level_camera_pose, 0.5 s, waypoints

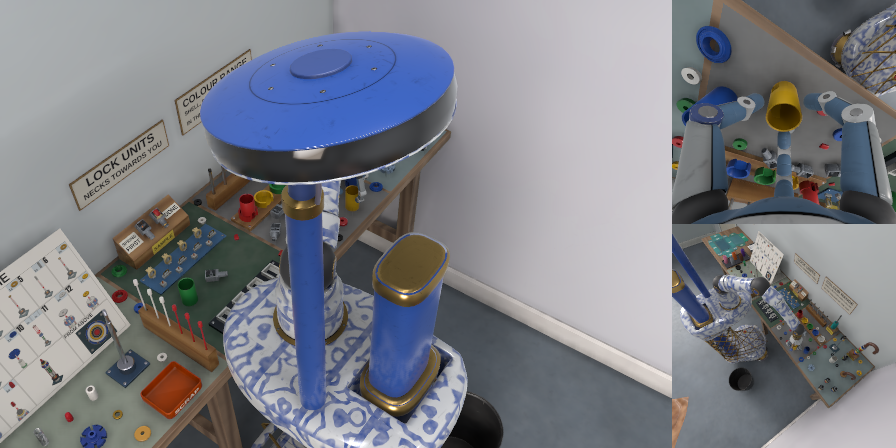R 47 1312 1396, 0 100 0, -57 0 -82, 53, tips 0 -34 146, 30 17 146, -30 18 146. Base. Camera 1376, 0 72 69, 100 0 0
R512828599500600500443500418053t500500500i500500500m500500500 B500500500

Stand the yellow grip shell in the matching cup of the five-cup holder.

R512829599500600501443500418044t500505500i496498500m505497500
